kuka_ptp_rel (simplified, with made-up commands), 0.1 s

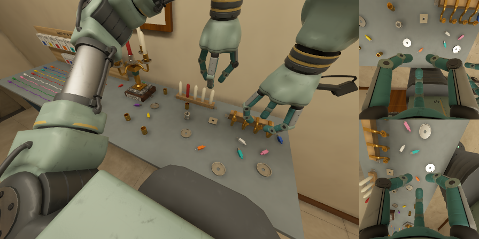R joints 118 25 -85 111 -103 118 67, 392 -68 253, 6 -1 -100, -95 31 -6, 33, tips 0 -25 146, 21 12 146, -21 13 146. L joints 117 25 -79 97 -117 134 -29, 448 92 308, 10 -2 -99, 54 -84 8, 33, tips 0 25 147, 21 -12 147, -21 -12 147. Torso joints 319. Base. Camera 98 35 493, 61 30 -73, 44 -90 0

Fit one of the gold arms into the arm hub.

R: PTP_REL {A1 -0.19, A2 0.70, A3 -1.24, A4 -0.36, A5 -0.72, A6 -0.98, A7 -5.20}
R: GRIP(33.7)
L: GRIP(33.8)
